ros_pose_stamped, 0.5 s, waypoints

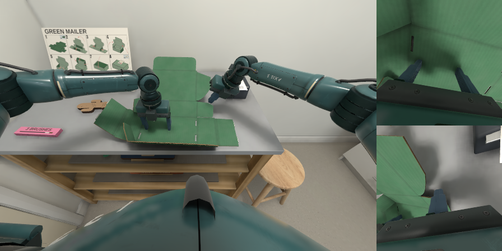R 630 -73 51, 26 42 -87, 12 -91 -41, 0. L 487 149 15, 0 0 -100, 1 -100 0, 84. Base. Head 3 47. Camera 107 4 435, 68 4 -73, 5 -100 0
right_pose: {position: {x: 0.6305, y: -0.0735, z: 0.0509}, orientation: {x: -0.966, y: -0.030, z: -0.139, w: 0.215}}
right_gripper: {position: 0.0000}
left_pose: {position: {x: 0.4865, y: 0.1490, z: 0.0149}, orientation: {x: -1.000, y: -0.006, z: -0.001, w: 0.001}}
left_gripper: {position: 0.0835}
base: {forward: 0.0000, left: 0.0000, turn_left: 0.000}
head: {pan: 0.053, tilt: 0.821}

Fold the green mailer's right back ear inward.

right_pose: {position: {x: 0.5912, y: -0.0675, z: 0.0634}, orientation: {x: -0.978, y: -0.023, z: -0.121, w: 0.167}}
right_gripper: {position: 0.0004}
left_pose: {position: {x: 0.4863, y: 0.1497, z: 0.0005}, orientation: {x: -1.000, y: -0.006, z: 0.002, w: 0.003}}
left_gripper: {position: 0.0843}
base: {forward: 0.0000, left: -0.0002, turn_left: -0.001}
